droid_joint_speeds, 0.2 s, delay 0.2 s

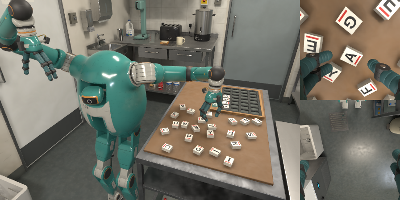R joints 125 43 -60 83 121 -115 -12, 370 -40 387, 0 0 -100, 0 100 0, 126, tips 0 -75 146, 12 74 147, -12 74 147. L joints -59 33 82 123 -95 111 103, -70 583 84, 0 0 -100, -75 67 0, 55, tips 0 37 145, 12 -35 146, -12 -36 147. Torso joints 483. Base. Camera 903 702 679, -80 -38 -47, -42 91 -2

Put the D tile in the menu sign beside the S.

[0.00, 0.00, 0.00, 0.00, 0.00, 0.00, 0.00, 0.00, 0.000, 0.000, 0.000, 0.000, 0.000, 0.000, 0.000, 0.000, 0.000, 0.32, 0.66, -0.34, 0.01, 0.06, -0.05, 1.35, 0.56, 0.000, 0.000, 0.000, 0.000, 0.000, 0.000, 0.000, 0.000, 0.000, 0.000, 0.000, 0.000, 0.00]
